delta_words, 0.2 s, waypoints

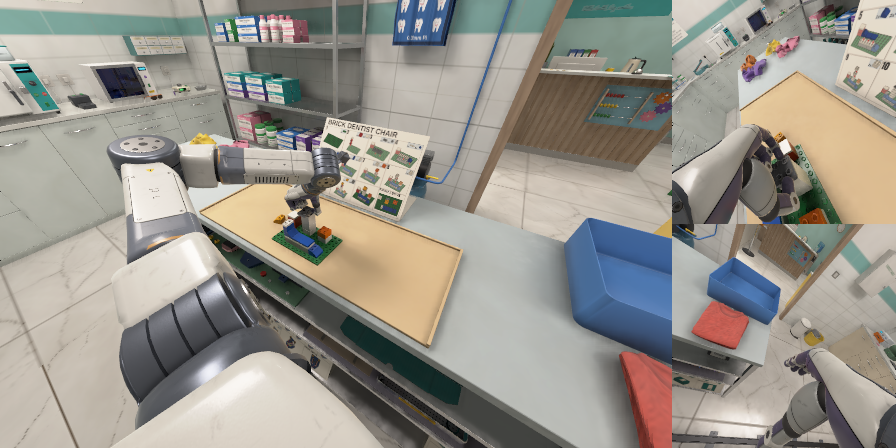R 537 210 -280, 0 100 0, 78 0 62, 96, tips 15 -12 123, 21 106 124, 4 106 125, -13 107 122, -28 104 102. L -87 421 582, 7 99 11, 80 1 -60, 16, tips 18 -25 107, 17 -67 108, 6 -45 62, -10 -43 56, -22 -42 51. Base. Head 52 39. Camera 518, 0 63 78, 100 0 0

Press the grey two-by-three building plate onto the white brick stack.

R right 0 L left 1 down 3 near 1 tipright 1 close 16t501487494i502512494m500500500r500501500l500500500 B500500500
